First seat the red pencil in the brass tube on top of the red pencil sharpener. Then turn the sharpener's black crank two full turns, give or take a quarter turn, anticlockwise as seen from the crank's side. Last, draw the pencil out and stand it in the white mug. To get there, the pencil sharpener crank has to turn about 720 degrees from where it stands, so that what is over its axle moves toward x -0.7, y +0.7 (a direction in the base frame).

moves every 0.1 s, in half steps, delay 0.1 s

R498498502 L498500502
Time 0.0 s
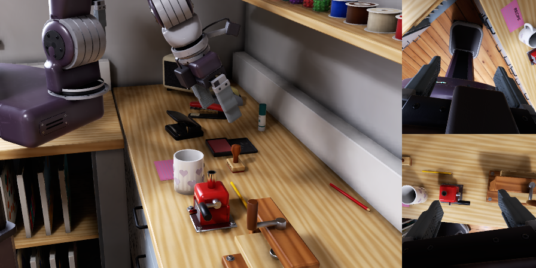C523 R509589478539590517547497412094e450482492 L422568575501600500586499449094e365479556

R504502506496494498500
R515510513492488494500
R529518525486478491500
R543526534478468489500
R552532542471460487500
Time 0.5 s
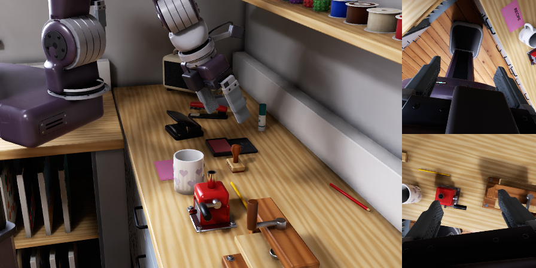C523 R514592481541590515557487419094e452483492 L422568575501600500586499449094e365479556

R558536546467456485500
R560536548467454485500
R560536548465454485500
R560536548465454485500 L496498500
R560534548465454487500
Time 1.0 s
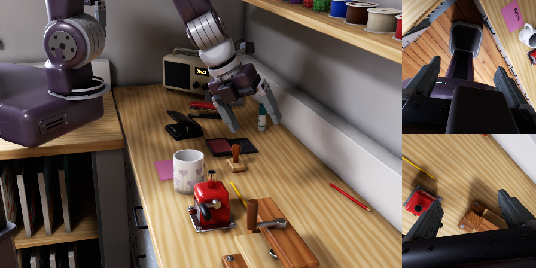C523 R530603493547588506581459457094e462494497 L423568575501600500586499449094e365479556

R560534548464456489500
R562536548462456490490
R562536548462454490500
R562536548462456490481
R560536548462456492500
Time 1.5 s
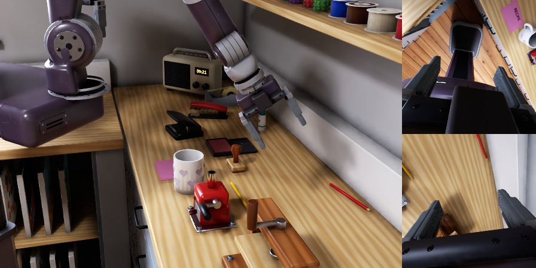C523 R547614505554584497584447510094e471509505 L423568575501600500586499449094e364479556

R560536548460456494471
R560534548460458494500
R560534548460458494491
R560534548458458494500
R560536548458458496490
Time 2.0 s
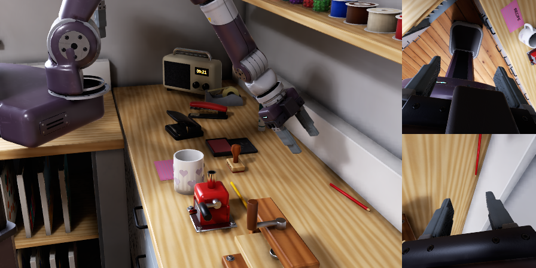C523 R564625518560579489568457560056e486522515 L423568575501600500586499449094e364479556

R558536548458460498500
R558534548456460498500
R558536544458462498500
R556540540462468499500
R547548532470476499500
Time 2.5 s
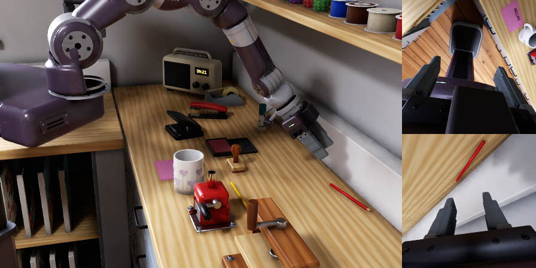C523 R580636530565573481540488591046e499537527 L423568575501600500586499449094e364479556

R541556524480482499500
R535560517490490498500
R528560509
R522550505500498498500
R514538503
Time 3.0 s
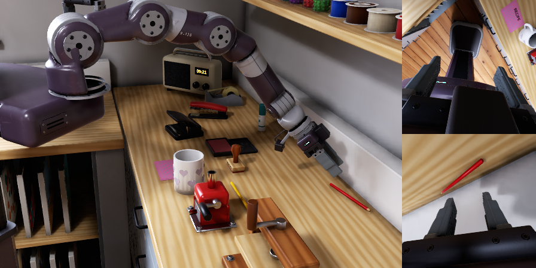C523 R590652534567571478530500595046e505559531 L423568575501600500586499449094e364479556

R508520502
hold
R500498500
hold
hold
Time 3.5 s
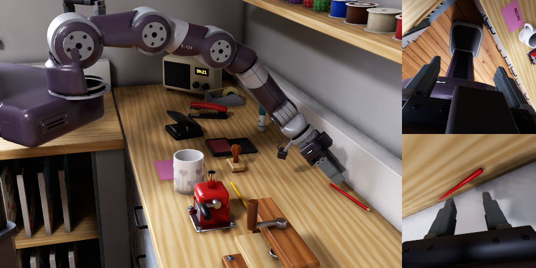C523 R592656535568571479530500595046e505567531 L423568575501600500586499449094e364479556

R498498498
R500504498
R502508496
R502508496
R502506498500502500500
R500506498
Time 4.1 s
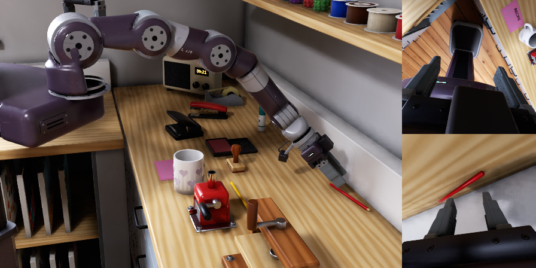C523 R593658534568571479530500595046e506570531 L423568575501600500586499449094e364479556

R500508498
R502508496
R500508496
R500506498
R500506498
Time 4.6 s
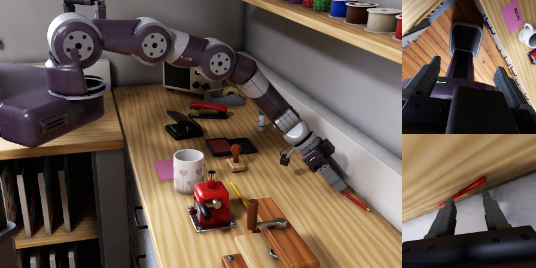C523 R594661534567571478531500595046e505574530 L423568575501600500586499449094e364479556

R498508498
R498508500
R498508500
R496508498
R498506498
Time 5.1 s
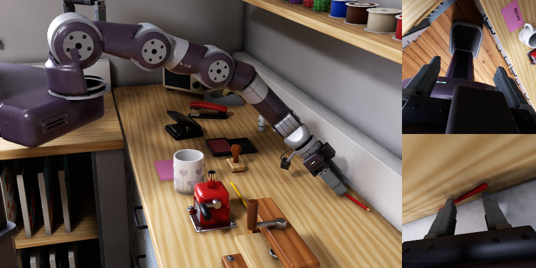C523 R595664534567571478531500595046e505579530 L423568575501600500586499449094e364479556

R496510498
R498498498
hold
hold
hold
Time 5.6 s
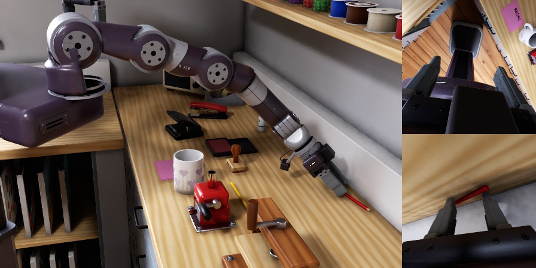C523 R595664534567571478531500595046e504579530 L423568575500600500586499449094e365479556

hold
hold
R482496491500500500496
R467496483500500500493
R463496479
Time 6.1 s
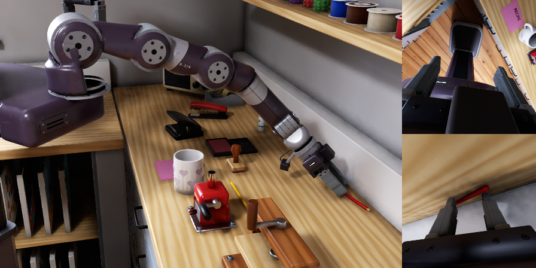C523 R594664533567571478531500595042e505577530 L423568575500600500586499449094e364479556

R465496477502502500496
R467498473
R469498471500500502496
R473496471
R475496469500500500497
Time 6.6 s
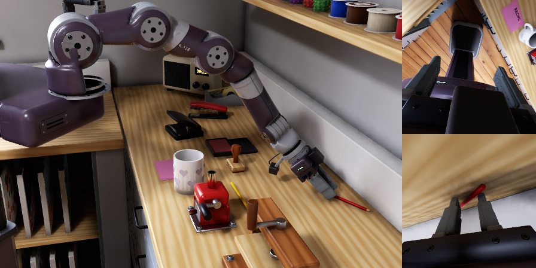C523 R586664528567571479531499595031e504569527 L422568575500600499586499449094e364479556

R475498467
R479498467498500500496
R481498465
R485496465500502500476
R491496478
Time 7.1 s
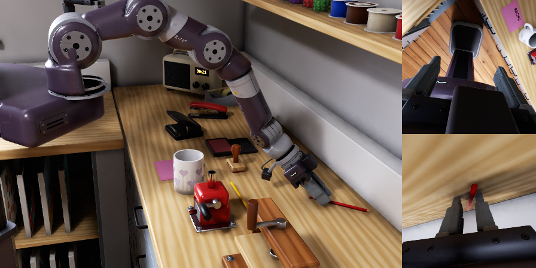C523 R579664518567571478530500595024e503565523 L423568575500600499586499449094e364479556

R496498490
R498498498
hold
hold
hold
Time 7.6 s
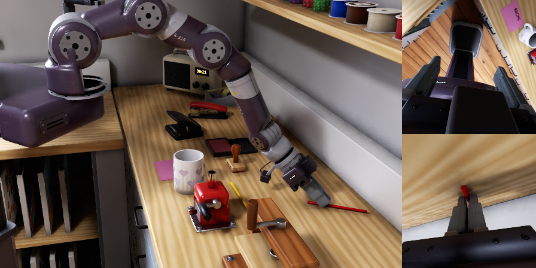C523 R578664516567571478531500595007e503564521 L423568575501600499586499449094e364479556

hold
hold
R496496498
R494494498
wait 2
R498498500
R498496500
R498484500
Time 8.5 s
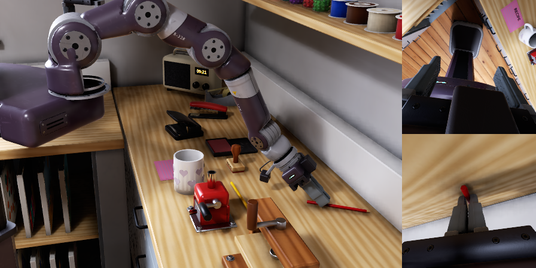C523 R578664516567571478531500595007e503564521 L423568575501600500586499449094e364479556

R496468500
R494448500504502500500
R490430502510506500500
R482416505520512499500
R472408509530518499500
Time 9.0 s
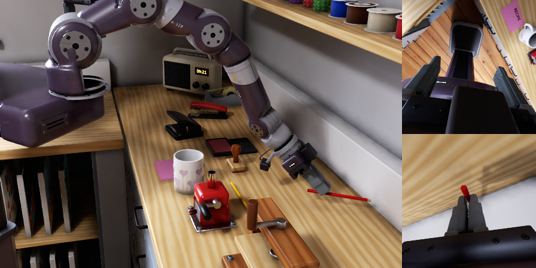C523 R577654516567572479533497594007e501554521 L423568575500600499586499449094e364479556

R464402511540524498500e455406482
R459400516548528500500e441410476
R457398518552530502500
R455398518552530504500
R457398516552532506500
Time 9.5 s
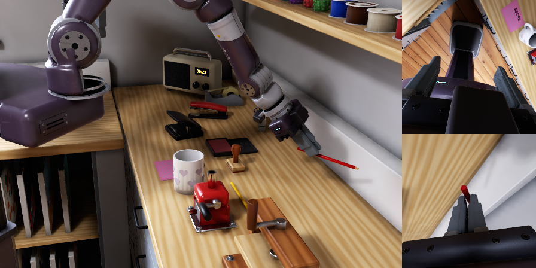C523 R568628520565576493552463577007e488529516 L423568575500600499586499449094e364479556

R457400516550532508500
R457400518550532510500
R455400518551532512500
R450410510551532514500
R442428500551532516500
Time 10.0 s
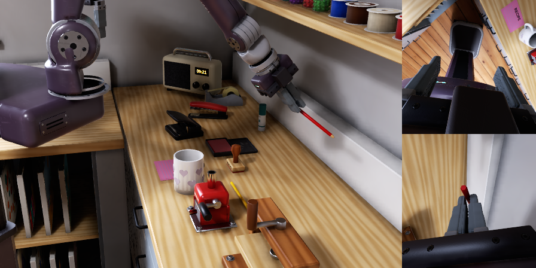C523 R557601525560579511572440535007e473506511 L423568575500600499586499449094e365479556

R431452485549532516500
R423474471549532518500
R414494459547532520500e453478470 Le498500500
R408506452547532522500e469474469 Le498500498
R408512450547532522500e483474467 Le496500500
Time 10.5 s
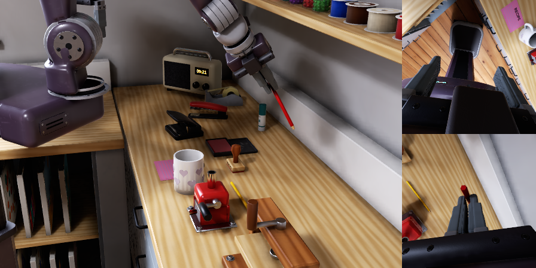C523 R541590521555579528583445489007e458495503 L423568575500600499586499449094e365479556

R410512448545530524500e497476462 Le500502500
R410512448543530526500e506478456 Le498502500
R412514451543528526500
R424518459537524525500
R439522468529518521500
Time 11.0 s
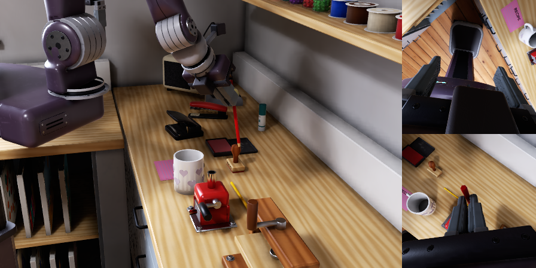C523 R514593506549573547581481445007e456490493 L422568575501600499586499449094e364479556

R457528480519512515500
R478530489510508508500
R490526496
R496520500
R498510502
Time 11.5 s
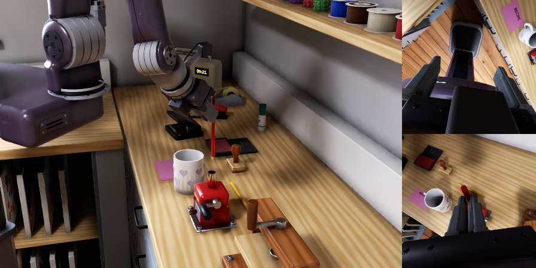C523 R504600501547570554576500435007e459494483 L422568575501600500586499449094e364479556

hold
hold
R498498500500500502500
hold
R498500502
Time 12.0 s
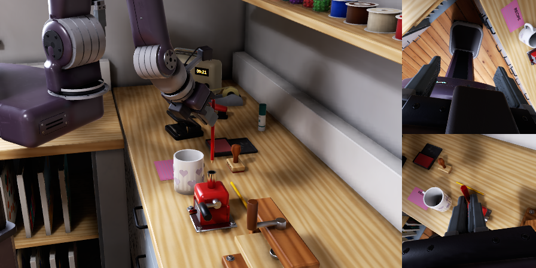C523 R504602501546571554576500435007e460495483 L422568575501600500586499449094e364479556

R496502504
R494504504
R494504506
R496504506
R496506504
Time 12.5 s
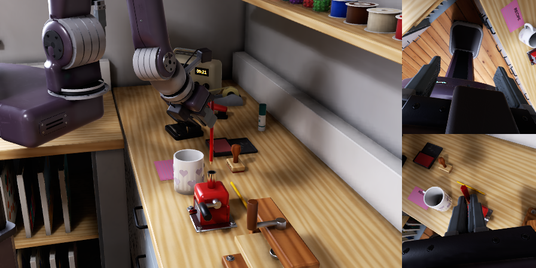C523 R504603502546571554576500435007e461496483 L422568575501600500586499449094e364479556

R496508504
R498508502
R498508502
R498510502
R498510502
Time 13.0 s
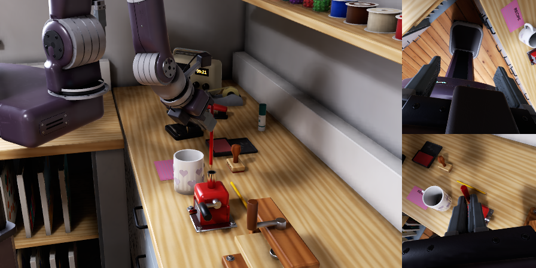C523 R504606502546571554576500435007e462498482 L422568575501600500586499449094e364479556

R498510500
R498498502
R498498502
hold
hold
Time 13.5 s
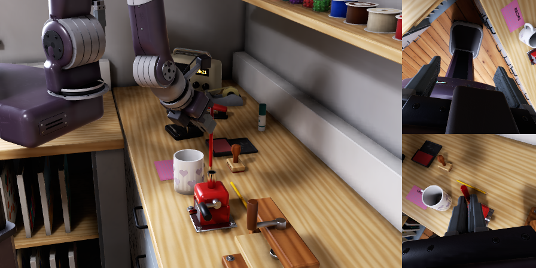C523 R504607503546571554576500435007e463499481 L422568575501600500586499449094e364479556

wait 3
R498498502
R498496504
R496496506
R496496506
R498496506
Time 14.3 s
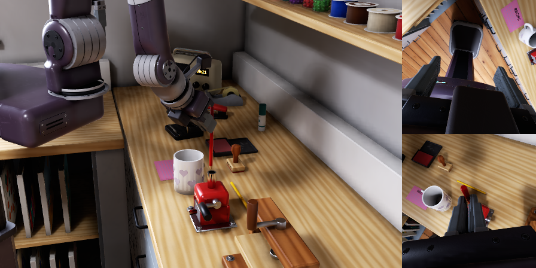C523 R504607503546571554576500435007e463498482 L422568575501600500586499449094e364479556

R498496508
R498500506
R498506502
R498508500
R498498500
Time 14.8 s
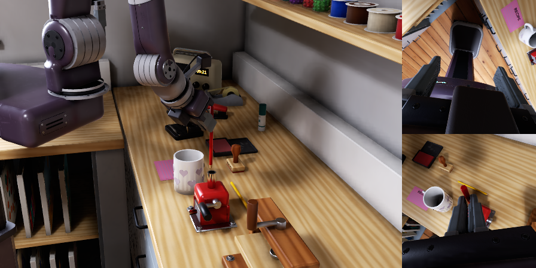C523 R504607504546571554576500435007e463499482 L422568575501600500586499449094e364479556

hold
hold
hold
hold
hold
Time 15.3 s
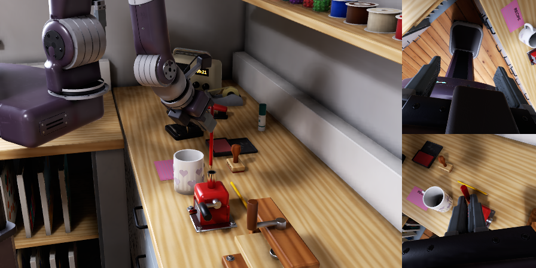C523 R504607504546571554576500435007e463498483 L422568575501600500586499449094e364479556

hold
R498498500
R498498498
R498496496
R498496496
R498496496
R500496496
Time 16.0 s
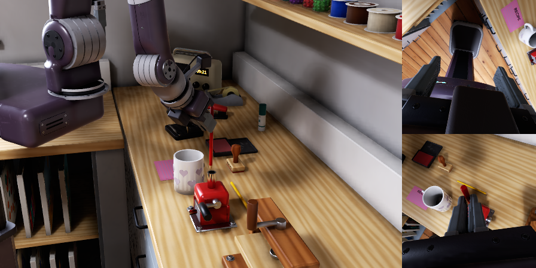C523 R504606503546571554576500435007e463498482 L422568575501600500586499449094e364479556

R500500496
R498504500
R498508502
R498510500
R498510500
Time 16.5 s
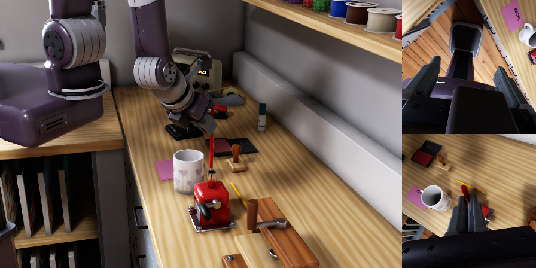C523 R504608503546571554576500435007e464499481 L422568575501600500586499449094e364479556

R498510502
R498510502
R498510500
R498510500
R496508502
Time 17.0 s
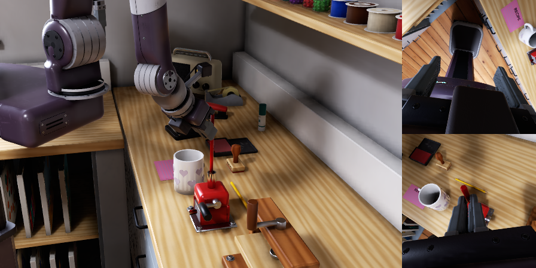C523 R504611502546571554576500435007e466502480 L422568575501600500586499449094e364479556

R498508502
R498510502
R498510500
R498508500
R498506502
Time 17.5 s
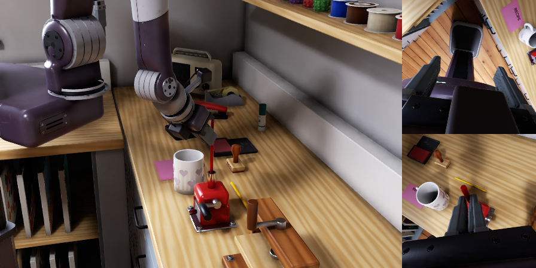C523 R504614502546571554576500435007e467505478 L422568575501600500586499449094e364479556

R498504502
R498506500
R498506500
R498506502
R496506502
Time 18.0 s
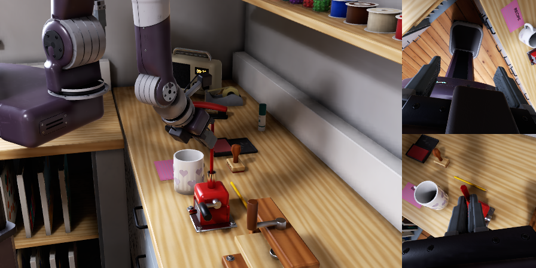C523 R504616502546571554576500435007e468506478 L422568575501600500586499449094e364479556

R498498500
hold
R500498502
hold
hold
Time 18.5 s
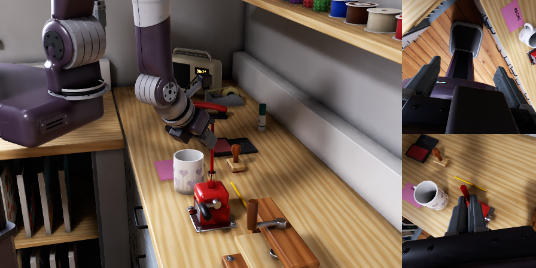C523 R504616502546571554576500435007e469507478 L423568575501600500586499449094e364479556

hold
R496498502500500500529
hold
hold
hold
R498498500500500498503
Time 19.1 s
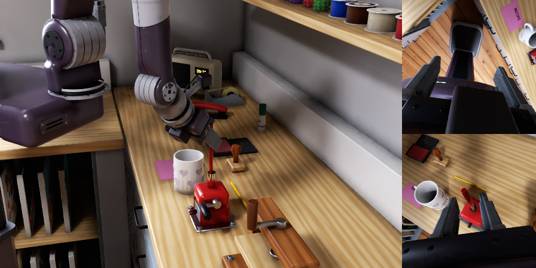C523 R504616503546571554576500435036e468507478 L422568575501600500586499449094e364479556

R492498492
R481498481498500500503
R473502469496498498500
R470506461494494494500
R474514457486486489500
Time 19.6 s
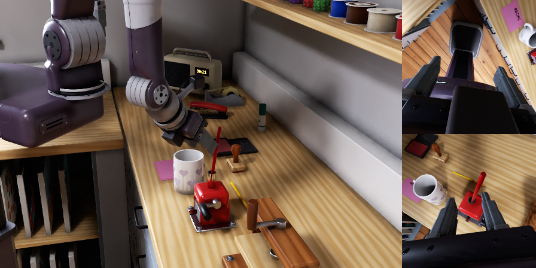C523 R501616499546571553576499435042e466507474 L422568575501600500586499449094e364479556

R478524459477478483503
R486532461469472479500
R493536464461466476500
R495538466459464476500
R495538466459462476500
